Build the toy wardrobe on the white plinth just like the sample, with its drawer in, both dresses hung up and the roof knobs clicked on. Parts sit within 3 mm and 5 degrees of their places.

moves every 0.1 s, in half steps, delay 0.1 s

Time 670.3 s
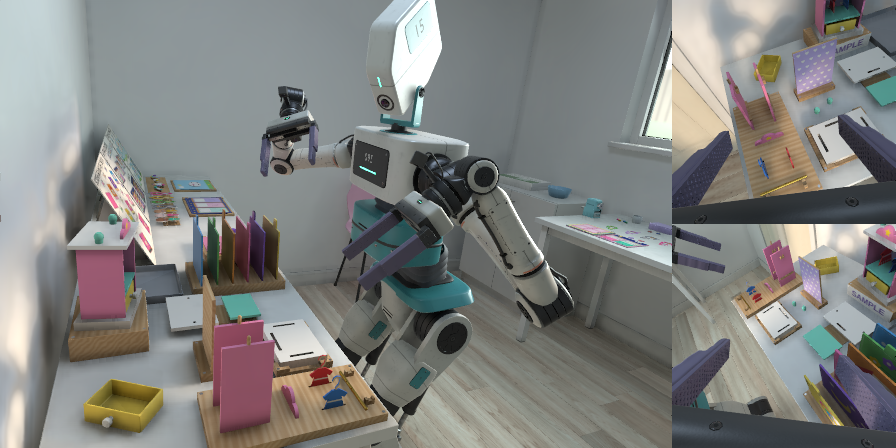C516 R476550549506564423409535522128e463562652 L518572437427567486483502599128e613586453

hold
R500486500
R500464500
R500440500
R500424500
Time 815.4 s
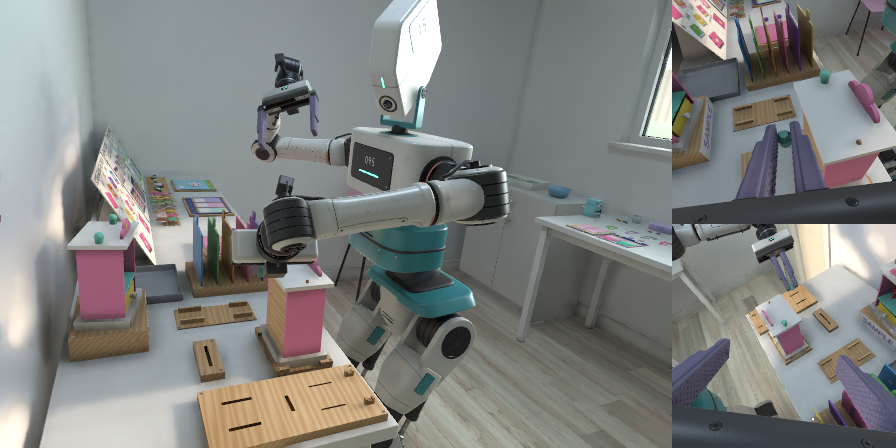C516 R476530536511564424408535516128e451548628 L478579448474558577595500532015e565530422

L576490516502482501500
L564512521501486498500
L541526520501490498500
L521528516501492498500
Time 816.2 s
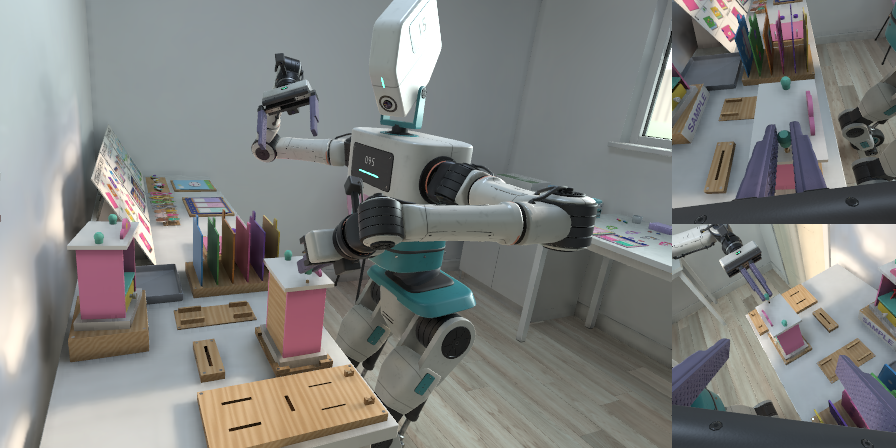C516 R476530536511564424408535516128e451548628 L497579454461558572588499548015e597538423

L500508497499500502500
L500516497
L500520500
L500518500500498500500
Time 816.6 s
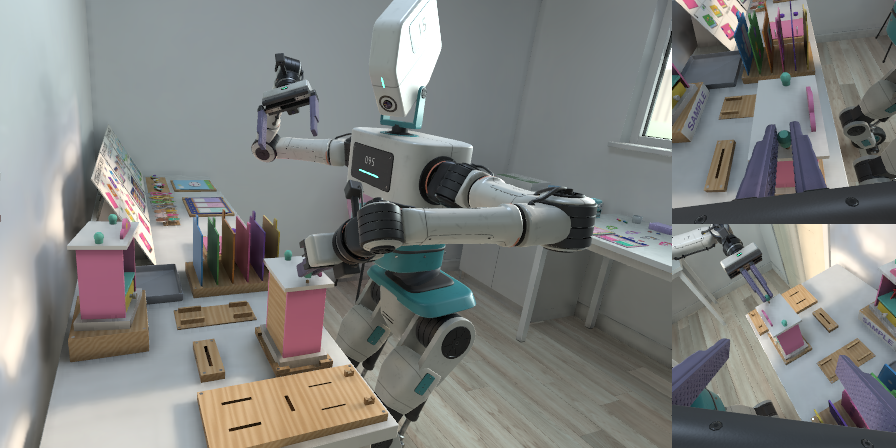C516 R476530536511564424408535516128e451547628 L497582454460558571588500548015e597538423

L500514500
L500512500
L500508500
hold
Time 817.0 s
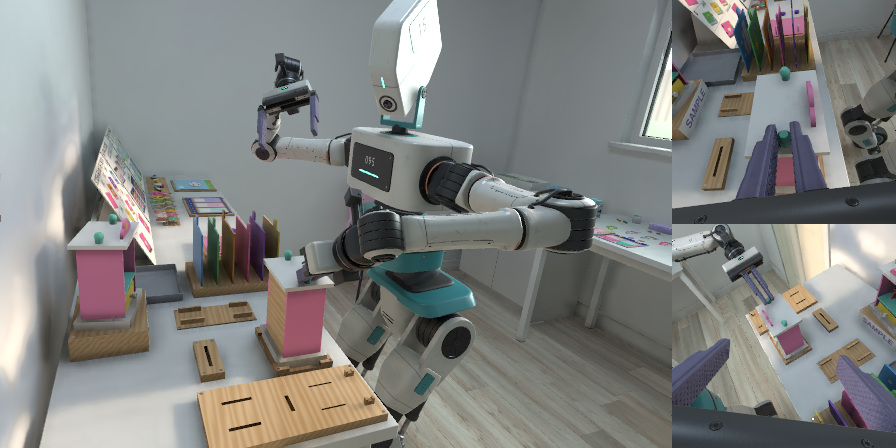C516 R476530536511564424408535516128e451547628 L497584454460558571587500549015e597539423

L501502498
L500500500
L500496500
L500494500
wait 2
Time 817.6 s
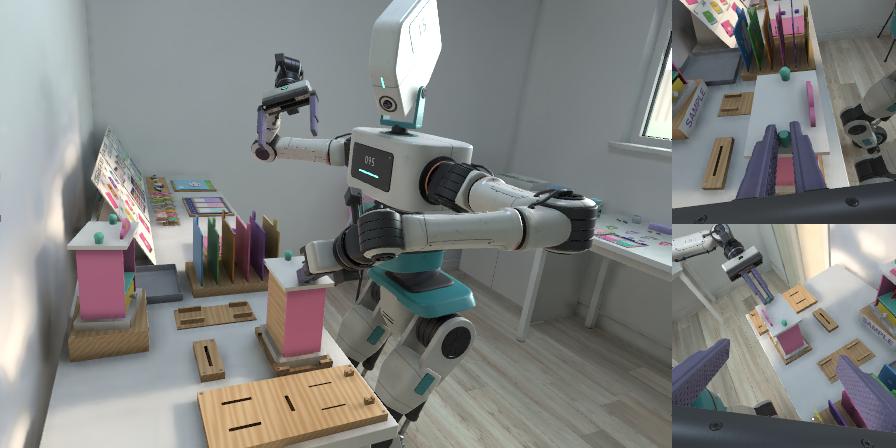C516 R476530536511564424408535516128e451548628 L497584454460558571587500549015e597539423

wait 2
L500502500
L500504500500500500516
L500504500
hold
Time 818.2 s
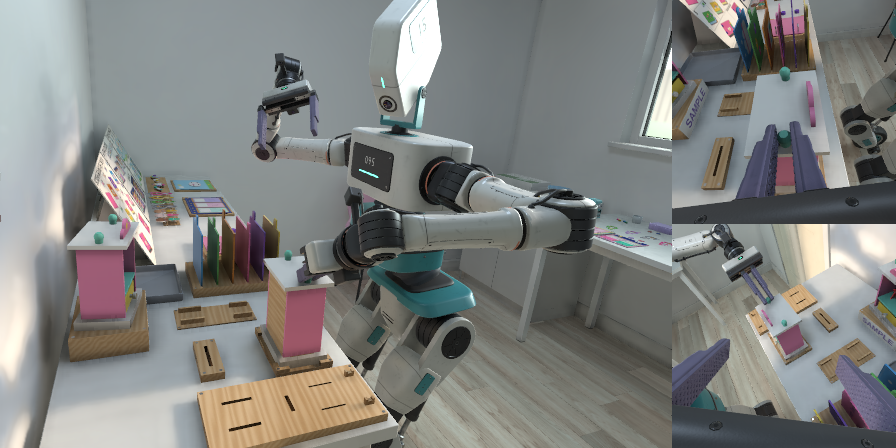C516 R476530536511564424408535516128e451547628 L497584454460558571587500549015e597539423

hold
hold
hold
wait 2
L505484491
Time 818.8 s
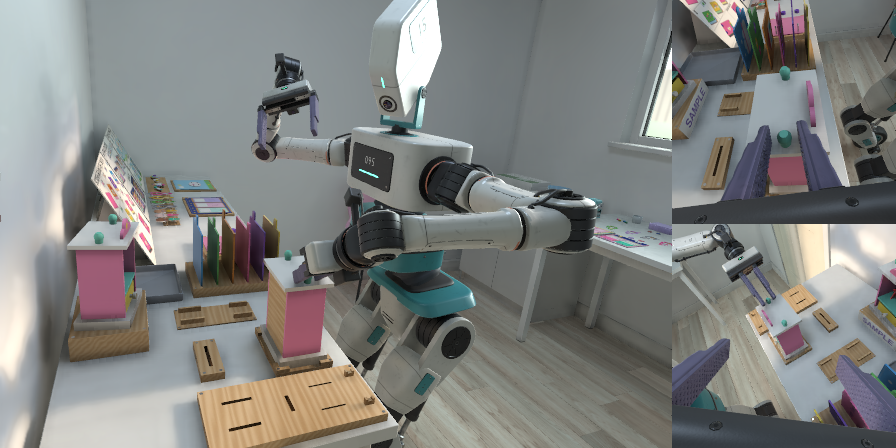C516 R476530536511564424408535516128e451548628 L497584454460558571587500549031e597539423

L510466480
L516452469
L519442461
L522434453
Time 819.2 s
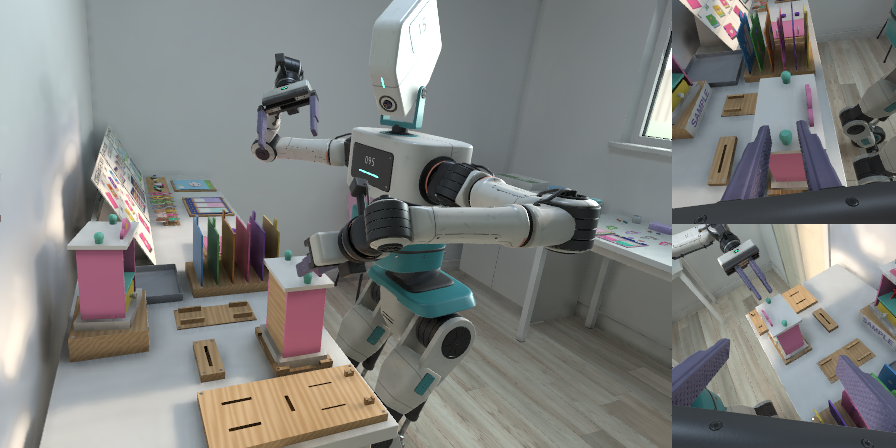C516 R476530536511564424408535516128e451548628 L499578450460558571587500549031e598539423

L522432450e496482502
L522434450
L520438456
L516454466
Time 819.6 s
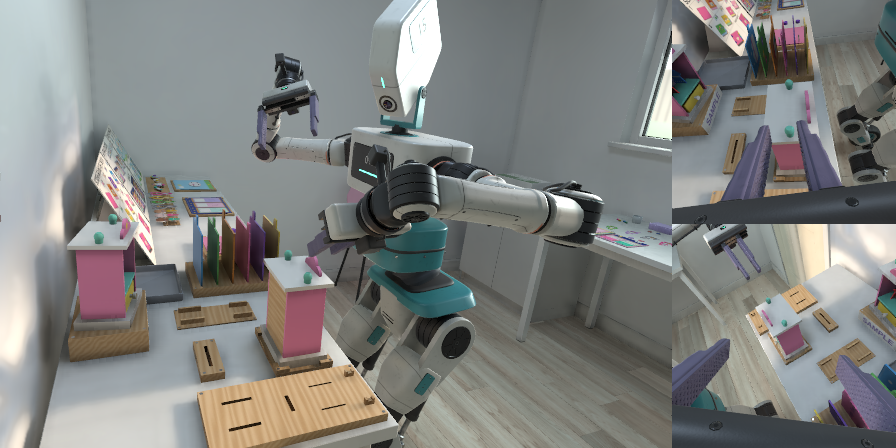C516 R476530536511564424408535516128e451548628 L504563439460558571587501549031e598536423

L510470477
L505486488
hold
L500500500
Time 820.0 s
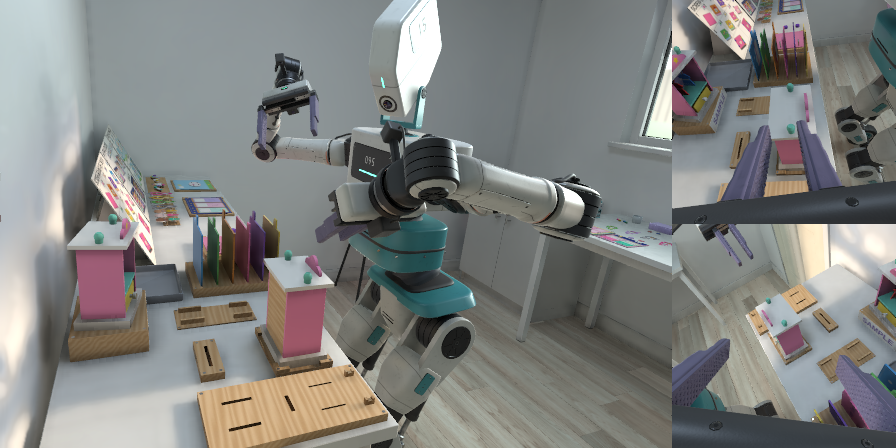C516 R476530536511564424408535516128e451548628 L507556433460558571587500549031e596534423

hold
hold
hold
hold
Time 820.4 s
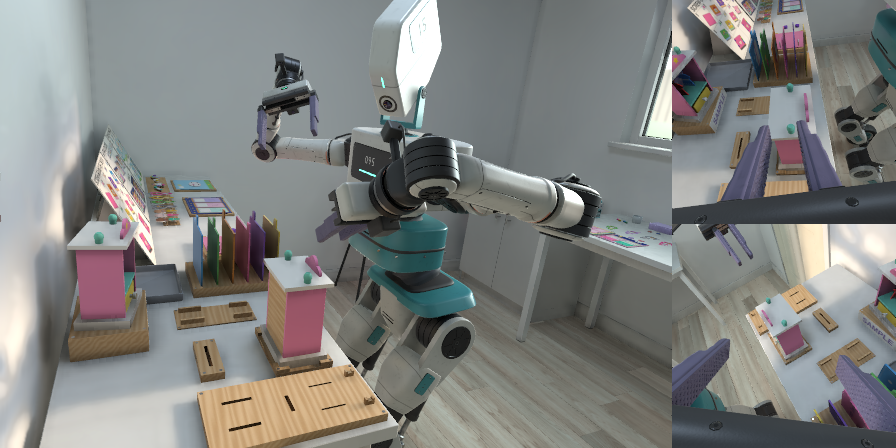C516 R476530536511564424408535516128e451548628 L507556433460558571587500549031e596534423

hold
hold
hold
hold
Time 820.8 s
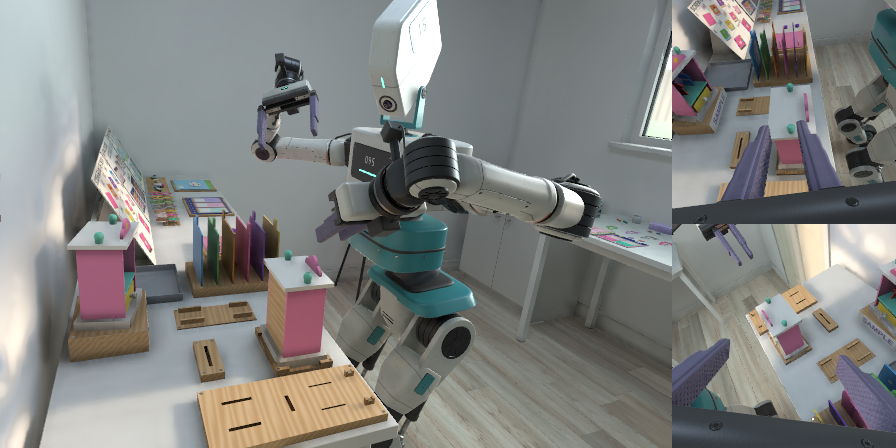C516 R476530536511564424408535516128e451548628 L507556433460558571587500549031e596534423

done
